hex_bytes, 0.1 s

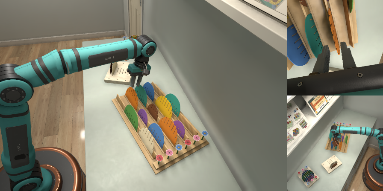R -32 650 727, -22 97 -12, -85 -25 -47, 24. Base. Camera 792, 1 71 70, 100 -2 0

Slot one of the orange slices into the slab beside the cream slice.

8057FF871800800800C7C800800800
